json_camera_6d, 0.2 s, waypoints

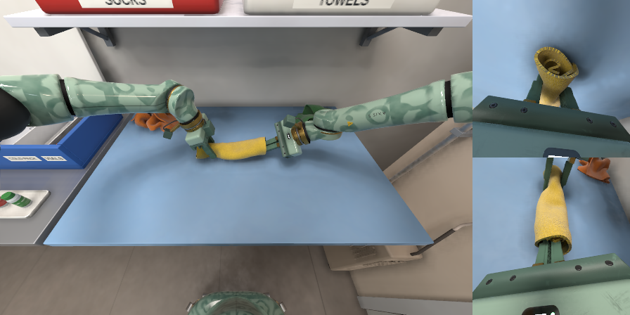R 84 -31 539, -79 28 55, -18 -96 23, 3. L -81 -23 552, 35 60 72, 1 -77 64, 30. Base. Head 0 50. Camera 1229, 0 -64 -77
{"right": {"position": [0.084, -0.031, 0.539], "rotation": [-0.590, -0.088, -0.802, -0.177, -0.956, 0.235], "gripper": 0.003}, "left": {"position": [-0.081, -0.023, 0.552], "rotation": [-0.938, 0.217, 0.269, 0.006, -0.768, 0.641], "gripper": 0.030}, "base": [0.000, 0.000, 0.000], "head": [-0.001, 0.873]}

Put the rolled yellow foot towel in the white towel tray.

{"right": {"position": [0.084, -0.031, 0.539], "rotation": [-0.590, -0.088, -0.802, -0.178, -0.955, 0.235], "gripper": 0.013}, "left": {"position": [-0.081, -0.023, 0.553], "rotation": [-0.938, 0.217, 0.269, 0.007, -0.768, 0.641], "gripper": 0.028}, "base": [0.000, 0.000, 0.000], "head": [-0.001, 0.872]}
